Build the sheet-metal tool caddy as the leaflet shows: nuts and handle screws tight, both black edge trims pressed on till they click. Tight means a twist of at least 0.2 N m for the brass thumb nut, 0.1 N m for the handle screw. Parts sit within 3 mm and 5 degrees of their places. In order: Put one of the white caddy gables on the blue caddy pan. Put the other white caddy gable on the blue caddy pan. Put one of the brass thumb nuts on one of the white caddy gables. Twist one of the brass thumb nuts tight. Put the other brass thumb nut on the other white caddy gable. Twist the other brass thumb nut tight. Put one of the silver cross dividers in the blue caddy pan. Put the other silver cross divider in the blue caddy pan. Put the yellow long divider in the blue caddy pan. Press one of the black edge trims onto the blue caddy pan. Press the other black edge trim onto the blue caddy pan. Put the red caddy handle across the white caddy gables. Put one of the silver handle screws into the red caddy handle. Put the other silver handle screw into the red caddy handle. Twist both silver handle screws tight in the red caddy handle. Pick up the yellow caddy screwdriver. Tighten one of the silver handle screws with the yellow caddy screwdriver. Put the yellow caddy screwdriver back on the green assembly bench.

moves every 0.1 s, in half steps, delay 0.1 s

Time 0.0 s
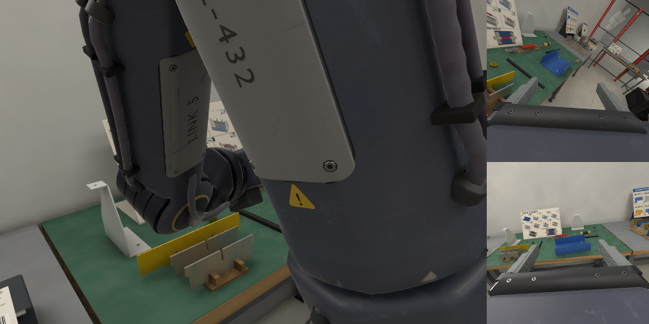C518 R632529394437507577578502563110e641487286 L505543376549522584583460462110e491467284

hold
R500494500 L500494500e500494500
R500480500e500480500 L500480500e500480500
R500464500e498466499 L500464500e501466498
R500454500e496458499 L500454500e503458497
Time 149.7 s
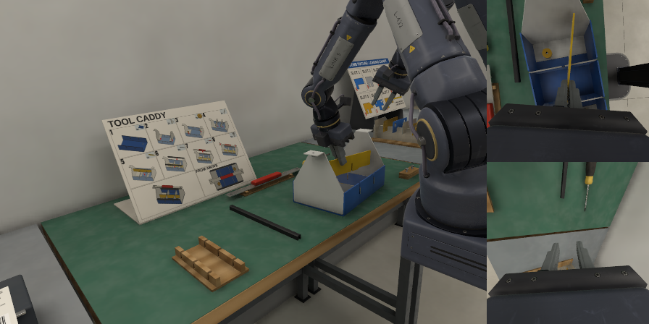C518 R611551545479586546426455551031e613462451 L562580483534592521552500415002e568466427

hold
hold
L501498498502490499500
L501500498502478499500
L501500498502470501500
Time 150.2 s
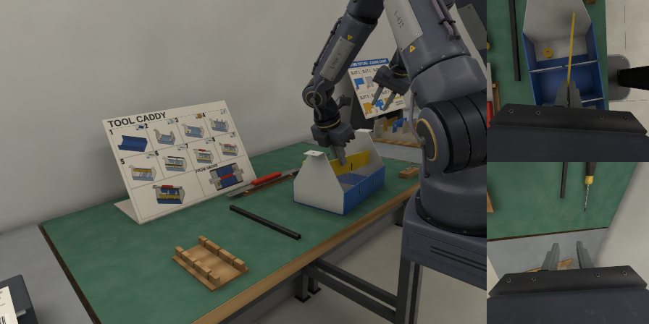C518 R611551545479586546426455551031e613462451 L562580483533591524558500419002e568465426

L501500498500468500500
L500500500500474500500
L500500500502484501500
L501504498502492501500
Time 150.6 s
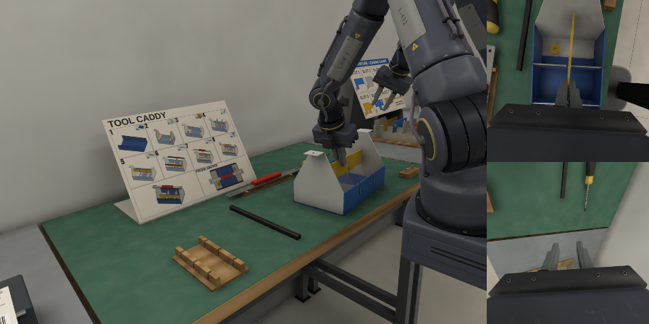C518 R611551545479586546426455551031e613462451 L562580483528591530573501432002e569464425

L501508496
L501510498
L501510498
hold
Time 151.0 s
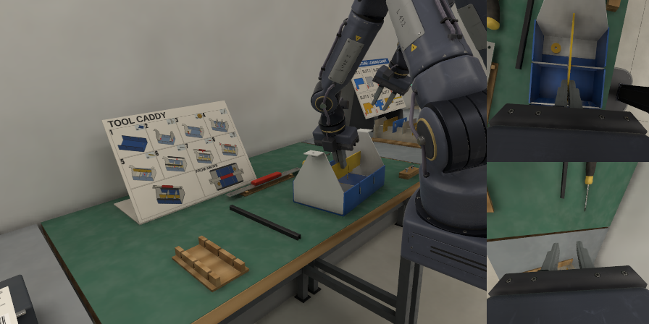C518 R611551546479586546426455551031e613462451 L562583483527591531574501432002e568465426

L501500498
hold
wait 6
L499518498
L499536498
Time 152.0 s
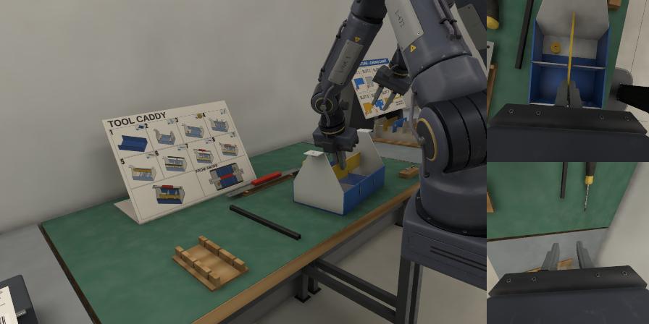C518 R611551545479586546426455551031e613462451 L562583483527591531574501432002e567466427

L501542498
L501538498
L501530496
L501520498500500500520
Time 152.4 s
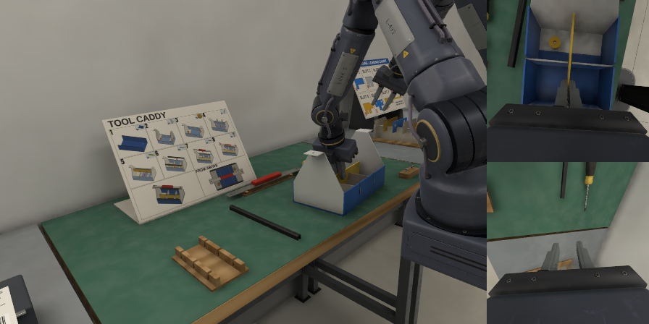C518 R611551546479586546426455551031e613462451 L562593483527591531573501432002e562470432

hold
hold
hold
hold
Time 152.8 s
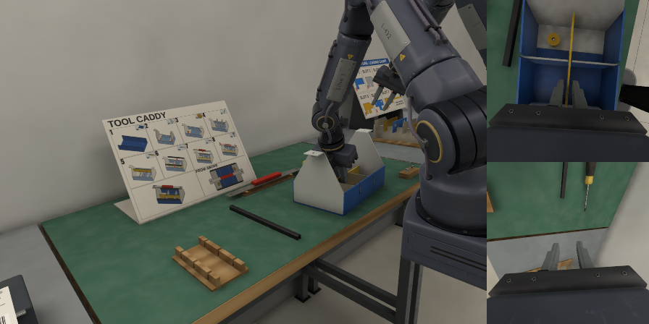C518 R611551545479586546426455551031e613462451 L562594483528591531573501432022e562471433

hold
hold
hold
R497506497500488494500 L494476490
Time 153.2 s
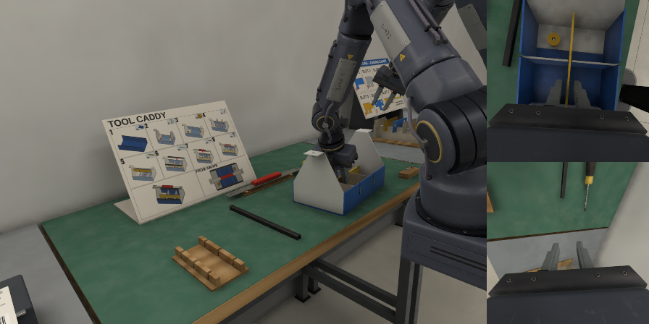C518 R611551545479586546426455551031e613462451 L562594483527591531573501432022e562471433

R491516495499474487500 L486452482
R486524496498460483500 L482432474
R483532495499448481500 L476420473501506502500
R481534495499442479500 L473422476506522516500
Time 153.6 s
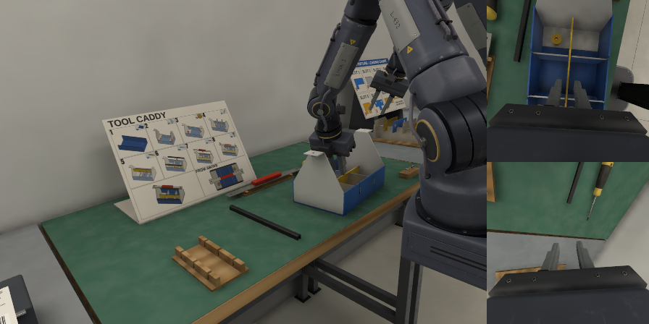C518 R608557545477590538410466527031e616461457 L558580479527591531572502431022e565463422

R479534494499440479500e503506542 L470430480511538530500
R477534494499438481500e501510544 L467434483511546536500
R474532495500438485500e503510542 L465440484511548538500
R472532495499436487500 L460440481508550539500
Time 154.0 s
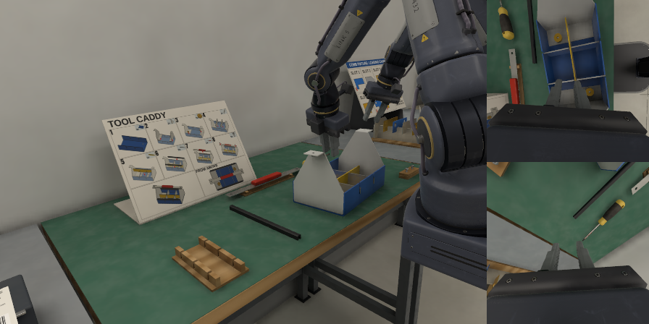C518 R602565545475593526404480482031e617463466 L550566475514593533543524413022e570455408

R474530495499436487500 L456446478506548539500
R472530495501436490500 L452450477504548538500
R472530495502436492500 L448454476502550540500e506488456
R472528495502436494500 L445460475500548539500e502492461
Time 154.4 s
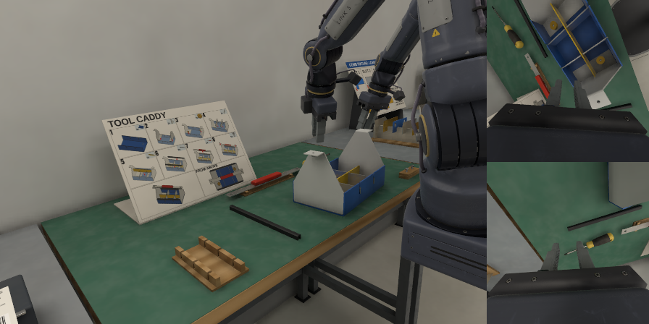C518 R596572544473595514422487439031e618466476 L540555470499594534500534406022e571452396

R472530495501434496500 L439466471498548539500e494494461
R472530495502434499500 L436474468495548540500
R472530495502436501500 L436480468494548540500
R472530495503436503500e495528542 L434488468492548539500
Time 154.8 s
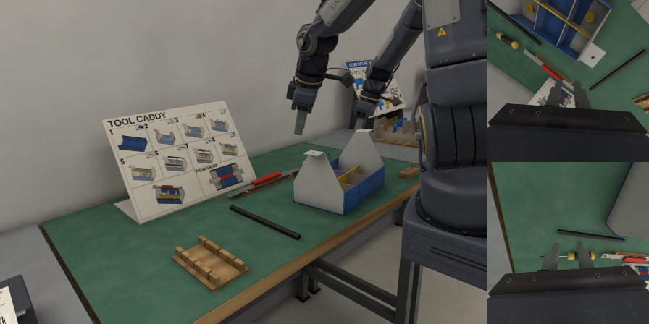C518 R590579543472596501461489408031e619470485 L525549464484592535456525414022e568451388

R472530495503436505500e494530540 L434498470492546539500
R474530495502436507500e499532541 L438506469490544539500
R476532496504434509500e501536544 L442510470488540536500
R476530496503436511500 L456508478490530528500
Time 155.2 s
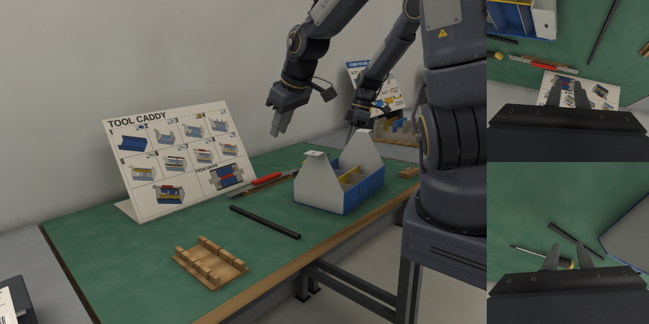C518 R584586543470595488510491401031e618477494 L511550458470588537426503433022e564451385

R476530496503438513500 L471508484492520521500
R480530497504440516500 L486504492495510511500
R483530495504446516500 L497500497
R486524496503456513500
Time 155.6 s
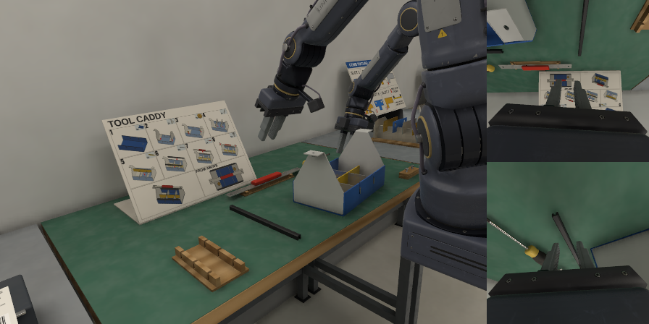C518 R579593542468592476553496415031e620485503 L507551457465586537420493441022e564451386

R490516497503470511500
R495508497502484507500
hold
hold
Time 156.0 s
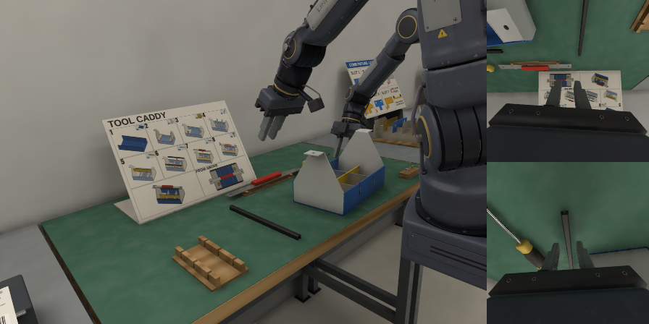C518 R577595542468591473565501424031e620488506 L507551457465586537420493440022e564451386

hold
hold
R487500486500500500491e484502491
R472502472
R460504462
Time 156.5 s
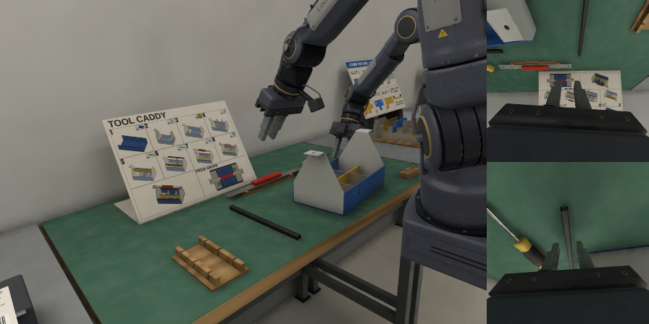C518 R574596539468591473565500424031e618488504 L507551457465586536420493440022e564451386

R457504461
R466510466
R478516475
R486522484498500499500
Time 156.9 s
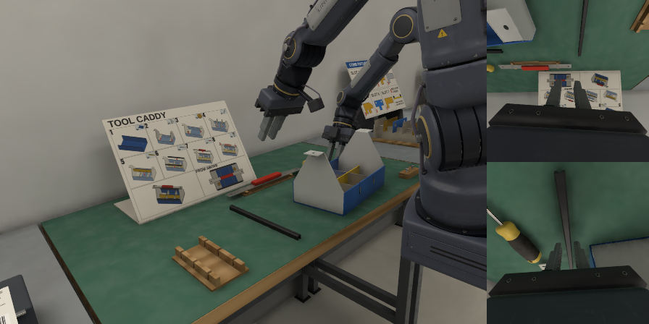C518 R566598532468591473565500424022e614489502 L507551457465586537420493440022e564451386

R490522491
R497512495
R501504496
hold
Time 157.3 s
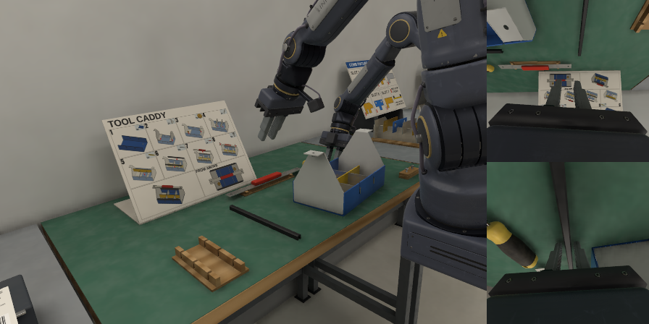C518 R565602531468590472565500424022e612491502 L507551457465586537420493440022e564451386

R501498498500500500478
hold
hold
hold
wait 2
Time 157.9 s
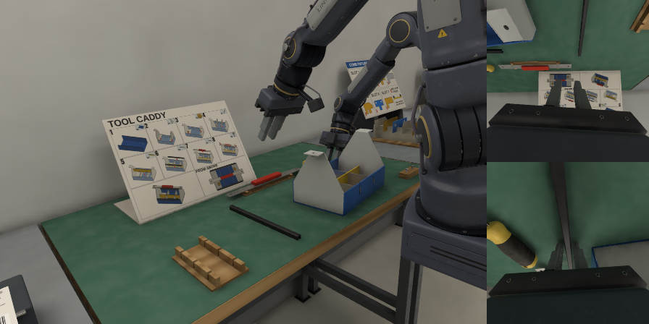C518 R565602531468590472565499424011e612491502 L507551457465586537420493440022e564451386

hold
hold
R502474499
R502448499
R500430494e507460473
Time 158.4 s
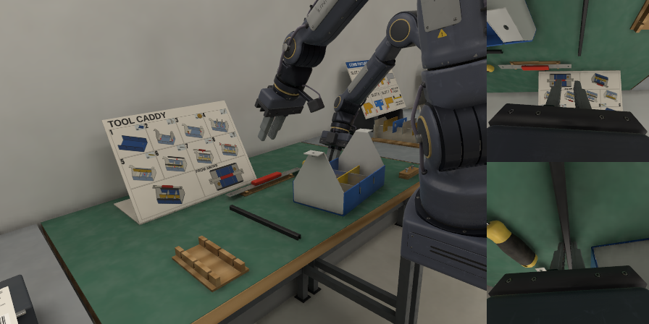C518 R565598531468590472565500424011e614488501 L507551457465586536420493440022e564451386

R497422489e507456465
R496408476500498500500
R500396463500496500500
R506394448500494500500
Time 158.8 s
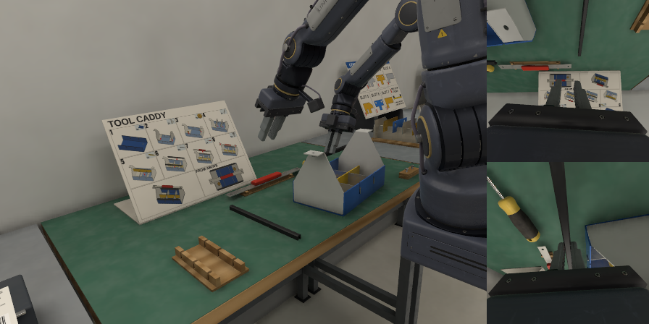C518 R564580528468591472566500425011e618475491 L507551457465586536420493440022e564451386

R511400437
R516408426500496500500e544438435
R521418413500496500500
R528438402499496498500
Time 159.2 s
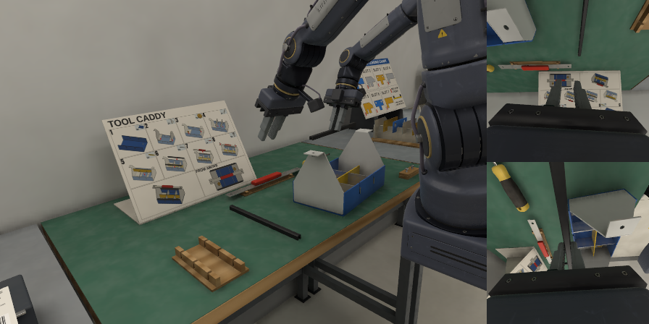C518 R566559513469591472568501427011e629461477 L507551457465586536420493440022e564451386

R532460397499496498500
R533488393500496500500
R536514390500494500500
R536542396e528488474
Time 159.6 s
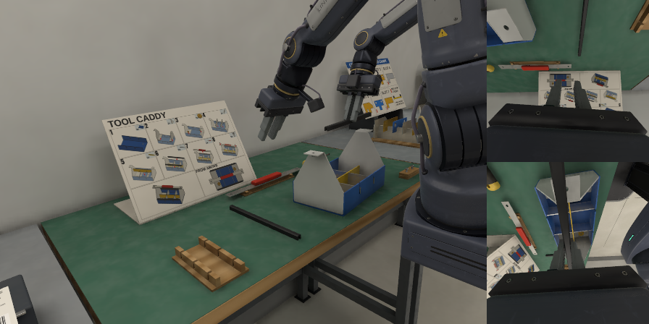C518 R573553490470591471570500428011e642454467 L507551457465586537420493440022e564451386

R534562405498496499500e504496485
R532576418e484502498
R529584429500496500500e466508510
R520580447e453516521
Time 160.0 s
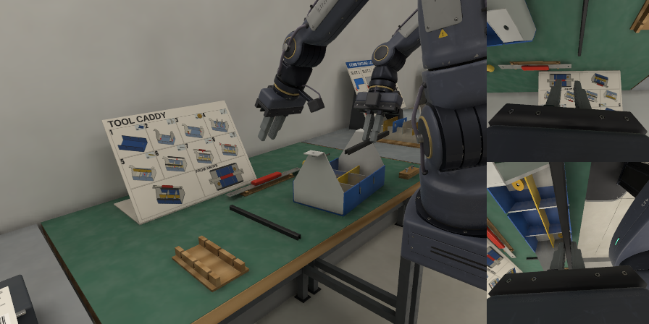C518 R579567470471591469572500430011e639454466 L507551457465586537420493440022e564451386

R509568467500498500500e451522528
R494550492e452524531
R485536508e460522526
R489518510
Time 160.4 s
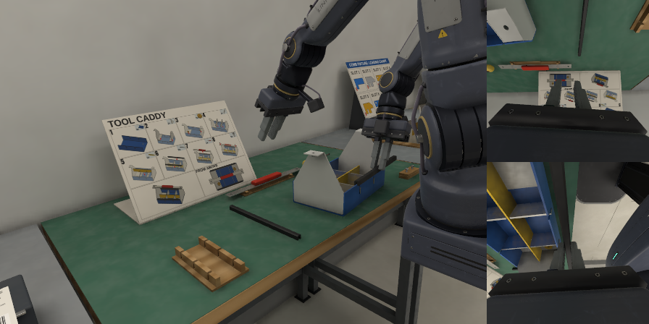C518 R579581465472591469573499432011e629459472 L507551457465586537420493440022e564451386

hold
R502498501
hold
hold
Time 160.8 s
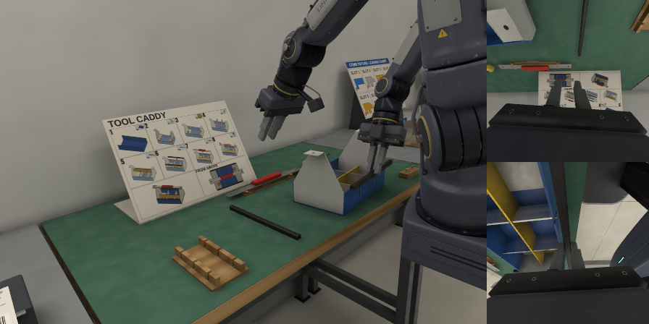C518 R579583466471591469573500432011e629459473 L507551457465586537420493440022e564451386

R494502507500498500500
R486504513
R486506513
R491506510
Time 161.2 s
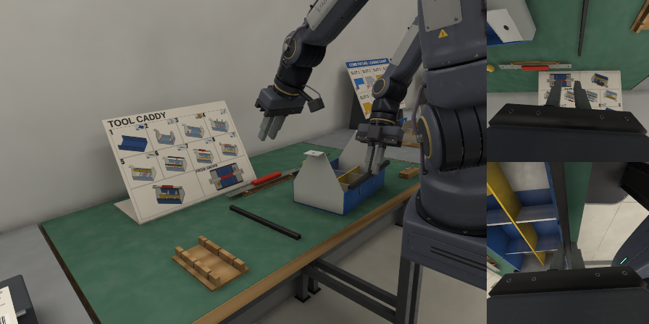C518 R576584468472591469573500432011e626461474 L507551457465586537420493440022e564451386

R497506505
R499506502
R500506500
R501506498
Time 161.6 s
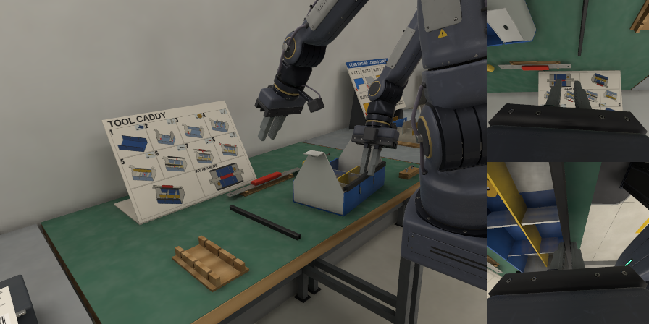C518 R575585470472591469573499432011e625462476 L507551457465586537420493440022e564451386

hold
hold
R502500501
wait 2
R501502498
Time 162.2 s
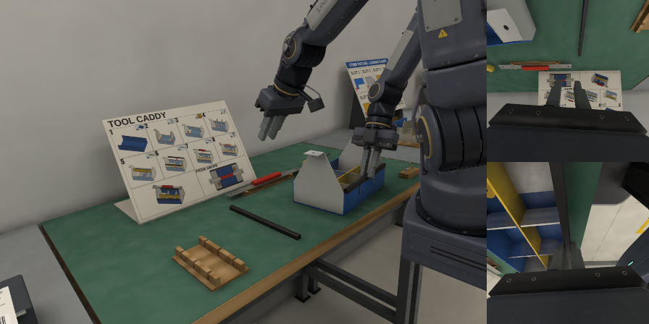C518 R575586469472591469574499432011e624463476 L507551457465586537420493440022e564451386

R501506498
R502508501
R502508501
hold
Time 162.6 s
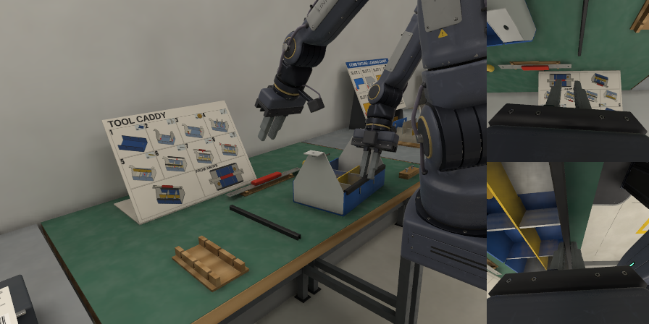C518 R575587469471591469574500432011e624463478 L507551457465586537420493440022e564451386

hold
R500500500
R500496500
hold
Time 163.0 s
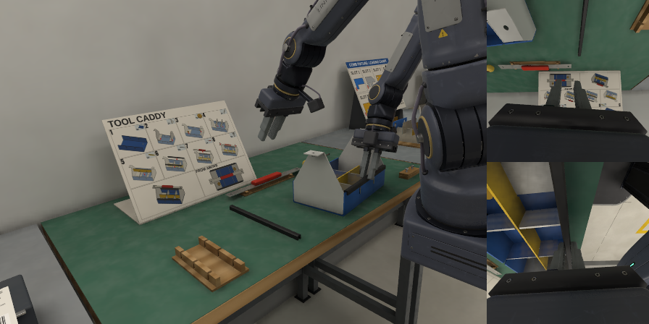C518 R575587469471591469574500432011e624463478 L507551457465586537420493440022e564451386

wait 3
R500498500500500500515
R500498500500500500511
hold
hold
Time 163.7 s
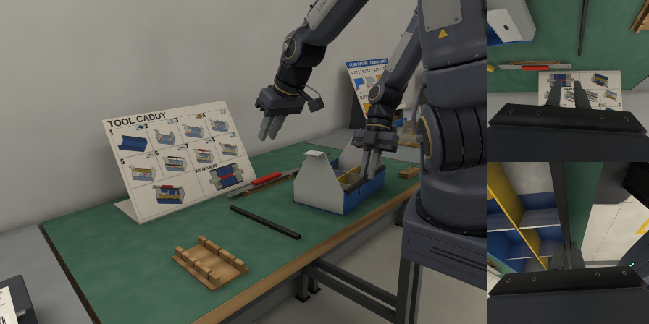C518 R575587470471591469573500432026e624463478 L507551457465586537420493440022e564451386

hold
hold
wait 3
R509476506 L502514492492500492508
R516450517502498501500 L502530486484498483500
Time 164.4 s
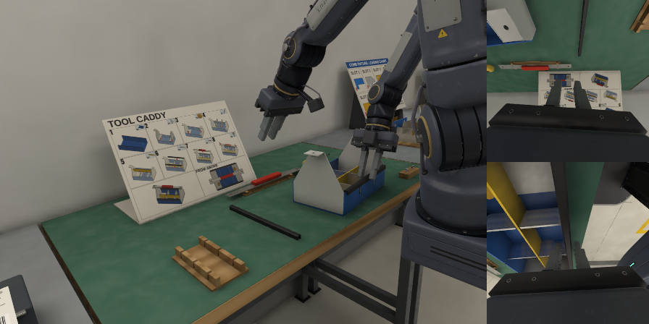C518 R576587470472591468574499432022e626462476 L507552456466587536420493441022e563452387

R521426528510494503500e560460454 L499546479476496475500
R520412541519488505500e578456442 L499558473469496469500
R518404557535480507500e588462443 L499564465464494463500
R518402573548474507500 L500566463461494461500
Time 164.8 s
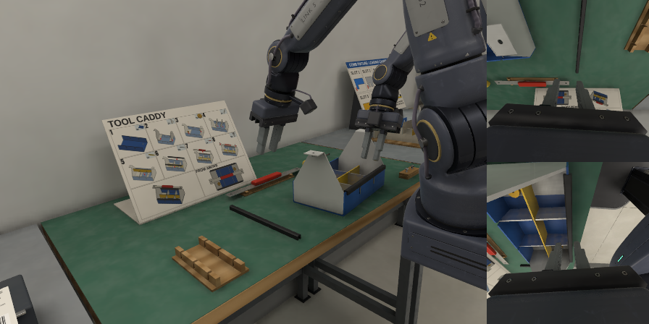C518 R580570477471593476578509438022e642453465 L506563452484597516421497439030e555456399

R517410590552470506500 L498566460461494461500
R520424603553468504500 L498564462460494462500
R523442616554468500500 L499558467464494465500
R525458623552470497500 L500552471467494470500
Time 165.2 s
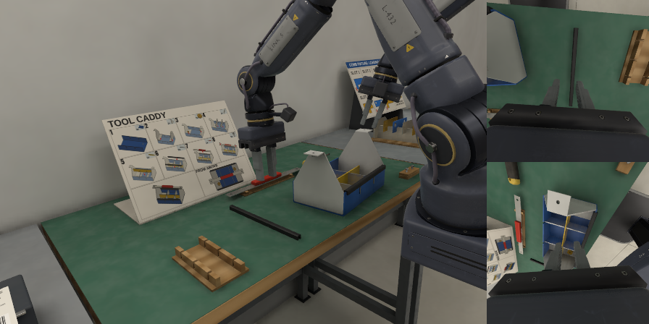C518 R584552498469595506588531465022e658451461 L505577443512598485423500436030e542469417

R524482618551472495500 L500540477475496479500
R525498616550474493500 L500528484481498485500
R519508590539478492500e466502503 L502512492490500491500
R515512560528486495500e467502501
